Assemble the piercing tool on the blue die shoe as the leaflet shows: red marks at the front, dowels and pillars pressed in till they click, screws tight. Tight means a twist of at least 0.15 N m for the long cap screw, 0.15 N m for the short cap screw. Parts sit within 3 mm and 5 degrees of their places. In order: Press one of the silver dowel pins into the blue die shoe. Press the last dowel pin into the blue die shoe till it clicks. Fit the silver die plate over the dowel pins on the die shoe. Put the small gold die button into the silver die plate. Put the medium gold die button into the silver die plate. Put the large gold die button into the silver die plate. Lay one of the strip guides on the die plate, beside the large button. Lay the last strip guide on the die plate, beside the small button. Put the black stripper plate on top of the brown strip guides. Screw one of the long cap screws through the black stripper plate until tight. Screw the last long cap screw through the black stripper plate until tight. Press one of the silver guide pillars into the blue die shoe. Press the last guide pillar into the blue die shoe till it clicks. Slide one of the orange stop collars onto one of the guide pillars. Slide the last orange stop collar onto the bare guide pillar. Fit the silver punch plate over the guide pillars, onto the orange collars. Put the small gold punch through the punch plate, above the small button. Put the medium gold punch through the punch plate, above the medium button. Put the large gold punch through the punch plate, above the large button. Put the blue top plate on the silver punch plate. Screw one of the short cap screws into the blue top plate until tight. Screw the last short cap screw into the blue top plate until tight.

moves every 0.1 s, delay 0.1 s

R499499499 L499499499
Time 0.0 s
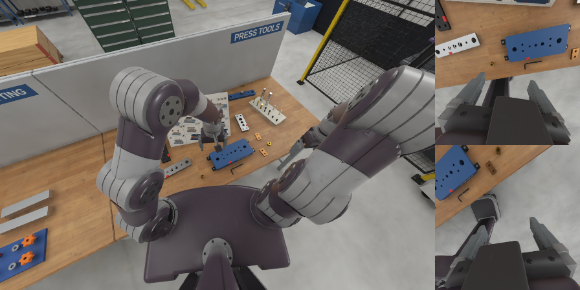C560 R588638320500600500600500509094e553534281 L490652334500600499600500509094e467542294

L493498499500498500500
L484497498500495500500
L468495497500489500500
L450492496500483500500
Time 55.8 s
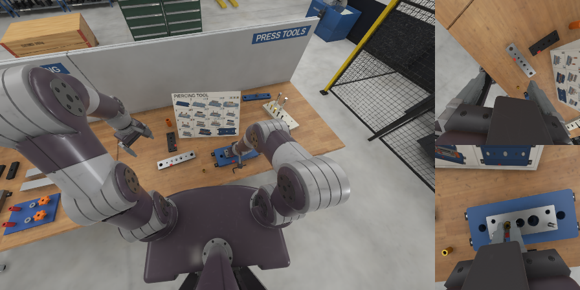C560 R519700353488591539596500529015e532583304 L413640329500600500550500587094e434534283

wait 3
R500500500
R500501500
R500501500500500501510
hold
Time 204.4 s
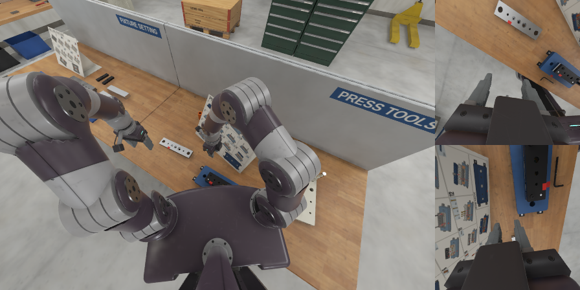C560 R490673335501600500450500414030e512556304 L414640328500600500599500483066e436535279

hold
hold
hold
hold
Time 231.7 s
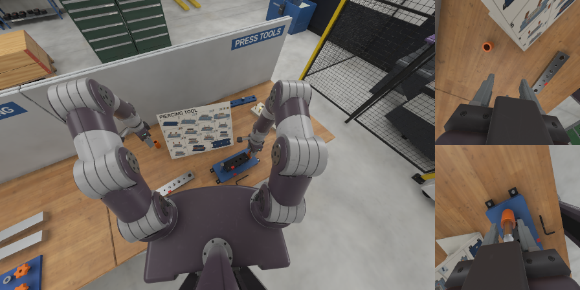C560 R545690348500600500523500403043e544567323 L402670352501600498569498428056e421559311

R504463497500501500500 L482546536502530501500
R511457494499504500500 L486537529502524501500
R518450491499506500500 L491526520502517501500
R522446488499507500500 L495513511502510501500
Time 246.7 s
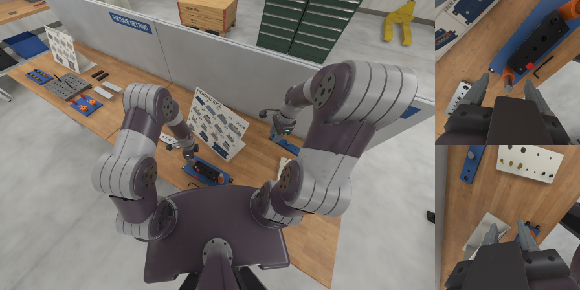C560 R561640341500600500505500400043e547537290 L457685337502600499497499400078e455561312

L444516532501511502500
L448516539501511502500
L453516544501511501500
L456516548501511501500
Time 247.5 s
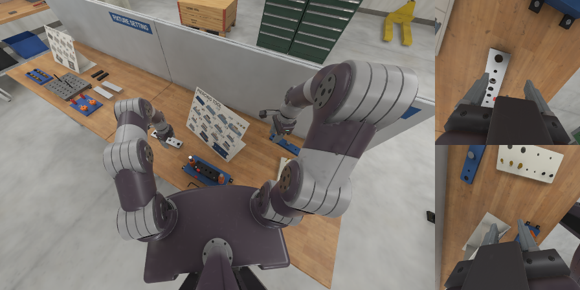C560 R561640341500600500505500400043e547536290 L417699372501600499465499406078e429586328

L472510533501507501500
L481507523502505501500
L490503513502503501500
L496500505
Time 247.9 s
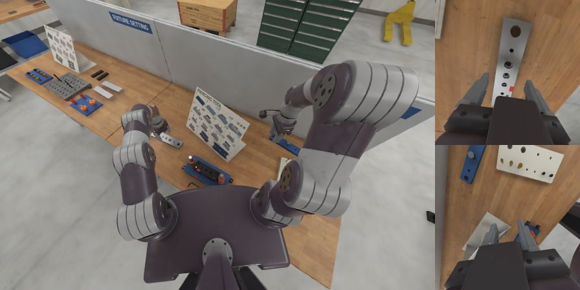C560 R561640341500600500505500400043e547536290 L407704385501600499456499410078e424603332

hold
hold
hold
hold
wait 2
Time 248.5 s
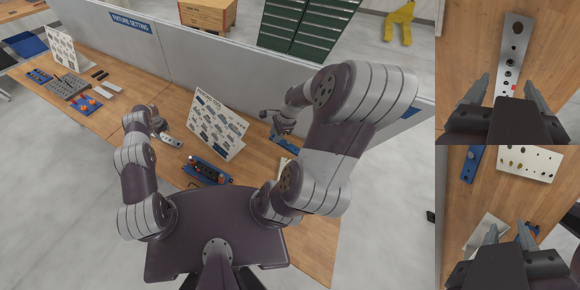C560 R561640341500600500505500400043e547536290 L406704386500600500456500410078e423605332

L501499499
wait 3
L501507498
L502515496500500499500
L502519496
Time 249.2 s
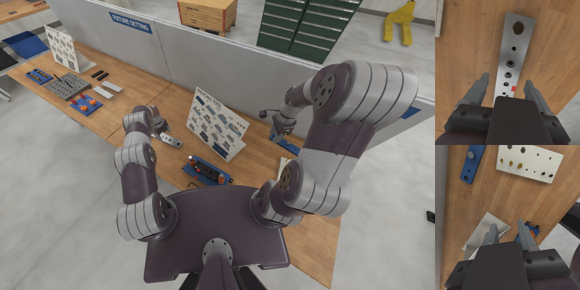C560 R561640341500600500505500400043e547536290 L407706385500600500456500410078e423606332

L501518498
L501516498
L501512498
L501506499
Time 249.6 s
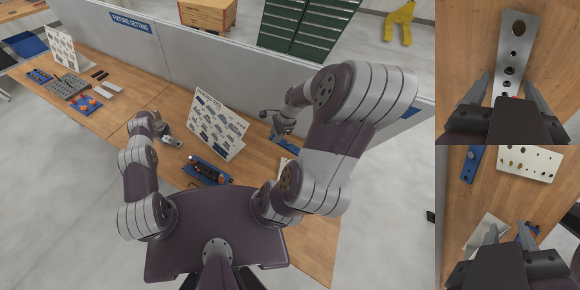C560 R561640341500600500505500400043e547536290 L407714385501600499456500410078e423613332

hold
hold
L500499499500500500460
L500499499500500500460
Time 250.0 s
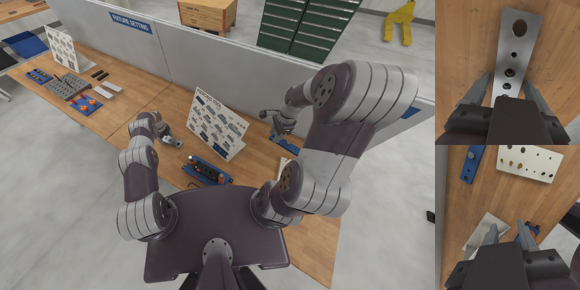C560 R561640341500600500505500400043e547536290 L407715385501600500456500410078e423615332

L500499499500500500460
L500498499500500500460
L500498499500500500490
L500498499500500500490
L500498499500500500490
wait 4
L502491498
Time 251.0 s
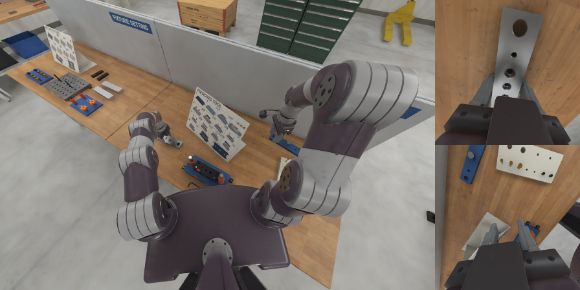C560 R561640341500600500505500400043e547536290 L407715385501600499456500410056e423615332

L505485496
L517478489501501500500
L531474481
L545472472500501500500
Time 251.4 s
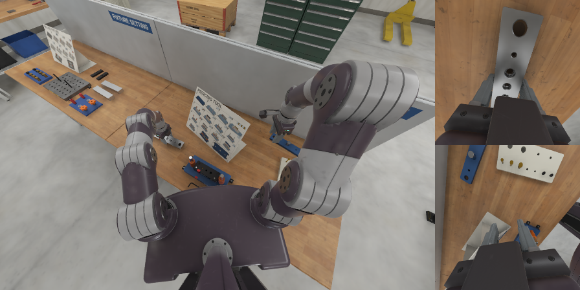C560 R561640340500600500505500400043e548536288 L413711381501600501455501411056e426608331

L552466467499502500500
L554466466
L553469466499502499500
L553473466
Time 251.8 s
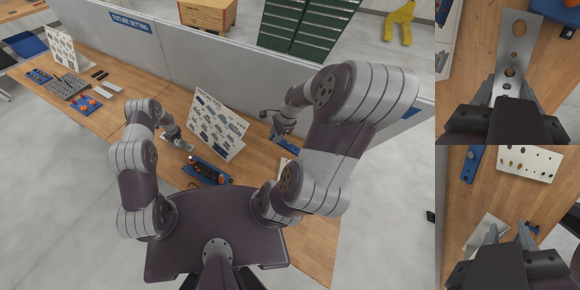C560 R561640340500600500505500400043e547536289 L433700368500600501454501411056e436587329

L553472466499502499500
L554472466499502500500
L554472465499502500500
L553472465499502500500
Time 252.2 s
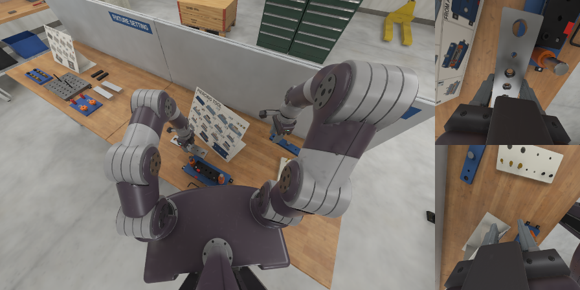C560 R561640340500600500505500400043e547536289 L455690354499600501452500412056e451573321

L552473466499502499500
L550474468499502499500
L546476471
L536480477500502500500
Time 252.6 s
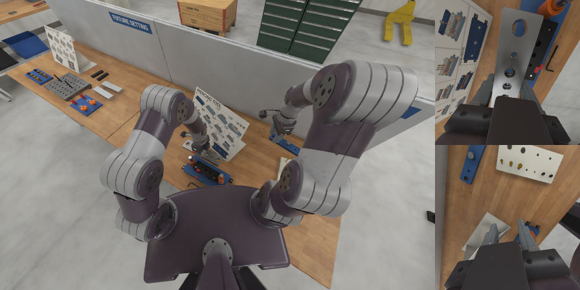C560 R561640341500600500505500400043e547536290 L479680339500600500450500413056e467560309

L524485483
L513489491
L505493496
hold
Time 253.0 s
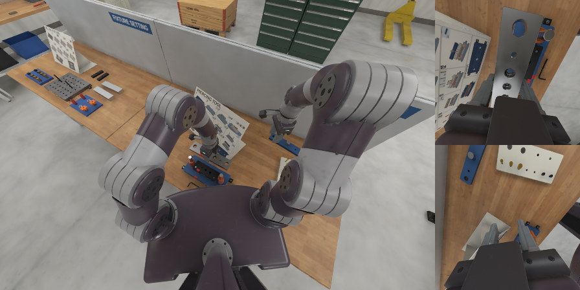C560 R560640341500600500505500400043e546536290 L486677335500600500449500414056e471558305

hold
hold
L500494499
L499494497
L495495491
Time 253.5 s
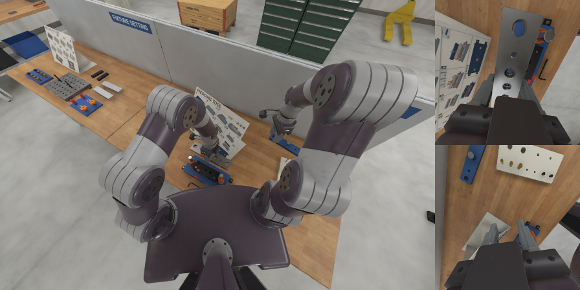C560 R561640341500600500505500400043e547536290 L486677335500600500449500414056e471558305

L491496483
L487496476
L485496472
L487498475
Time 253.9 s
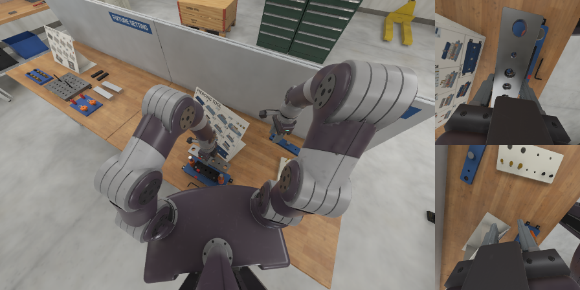C560 R561640341500600500505500400043e547536290 L483677329500600500449500414056e470556302

L491501483
L495504491
L498506497
L499510499
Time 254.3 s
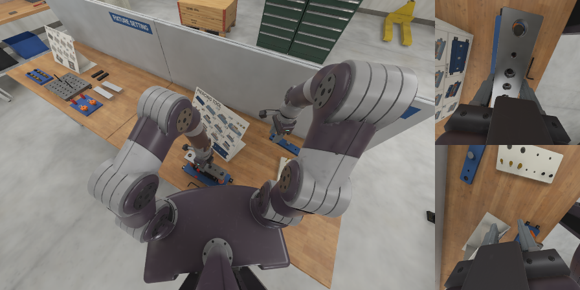C560 R561640341500600500505500400043e547537290 L479680322500600500449500414056e469556302

L500513499
L500515498
L499515498
L499511498
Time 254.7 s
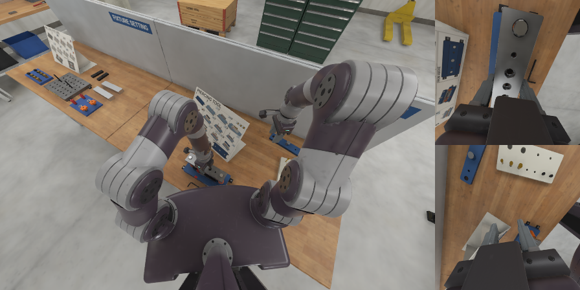C560 R561640341500600500505500400043e547536290 L479688321500600500449500414056e471563305

L500505499
L500499498
hold
hold
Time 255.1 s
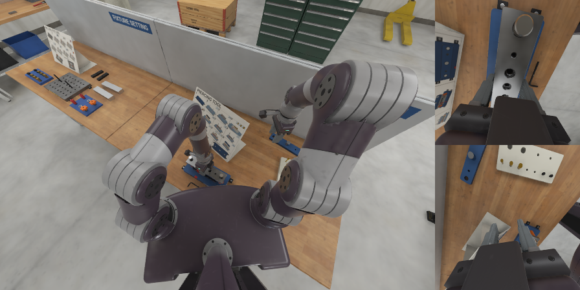C560 R561640341500600500505500400043e547536290 L479692321500600500449500414056e473567308

R506507498500499500485 L499495499
R514517498500498500500 L499499499500500501510
R526532499500497500500
R535544500500495500500 L499497499
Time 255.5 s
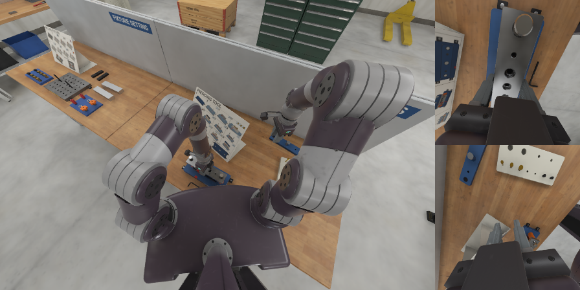C560 R564644341500600500507500400028e549538293 L479692322500600500449500414065e473567308

R540551499500495499500 L499491499
R542553499501495499500 L497483499500499500500
R542553499501494499500 L488477500500496500500
R542552498501494499500 L476474501500491500500
